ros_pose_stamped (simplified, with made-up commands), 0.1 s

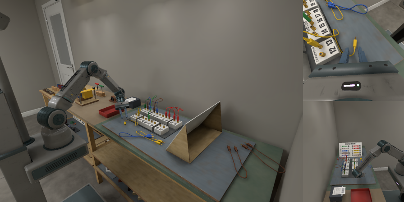R 538 -6 60, -34 -64 -69, -89 46 0, 27. Base. Camera -138 -966 629, 67 65 -36, 68 -73 -4
pose: {position: {x: 0.5384, y: -0.0062, z: 0.0595}, orientation: {x: 0.478, y: -0.785, z: 0.203, w: 0.338}}
gripper: {position: 0.0269}
base: {forward: 0.0000, left: 0.0000, turn_left: 0.000}

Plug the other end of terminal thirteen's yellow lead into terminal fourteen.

pose: {position: {x: 0.5379, y: -0.0053, z: 0.0582}, orientation: {x: 0.487, y: -0.774, z: 0.212, w: 0.343}}
